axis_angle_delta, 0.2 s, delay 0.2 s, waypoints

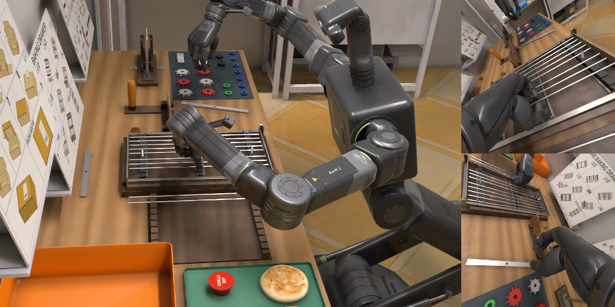R 474 -333 971, 0 0 -100, 63 77 0, 22, tips 15 28 124, 24 65 125, 6 65 125, -10 40 66, -21 40 59. L 522 71 874, -15 -3 -99, -4 100 -2, 4, tips 18 -33 106, 18 -61 108, 6 -43 74, -10 -40 66, -21 -39 59. Base. Camera 639 1454 1803, -12 -83 -54, -99 11 5

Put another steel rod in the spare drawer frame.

right position: 0.0 0.1 0.0; rotation: 0.88 0.07 -0.47 0.3; thumb: 0.0 0.0 0.0; middle: 0.0 0.0 0.0; ring: 0.0 0.0 -0.1; little: 0.0 0.0 -0.1
left position: -0.1 8.7 0.0; rotation: -1.00 0.01 -0.09 10.2; gripper: 0.4; thumb: 0.0 0.1 0.0; index: -0.1 0.0 0.0; middle: 0.0 0.0 0.0; ring: 0.0 0.0 -0.1; little: 0.0 0.0 0.0
base: 0.0 0.0 0.0
